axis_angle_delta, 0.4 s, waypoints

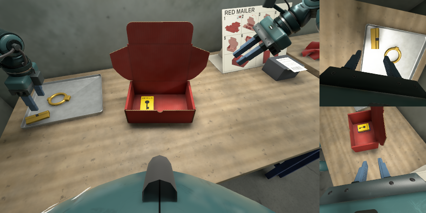R 567 -266 1003, 8 62 -78, 99 0 10, 30. L 486 438 882, -3 17 -99, 98 22 1, 65. Base. Head 0 48. Camera 108 0 1266, 67 0 -74, 0 -100 0

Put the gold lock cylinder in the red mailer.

left position: -0.5 4.2 -0.7; rotation: -0.02 -0.03 1.00 15.1
base: 0.0 0.0 0.0
head: 0.1 -0.1
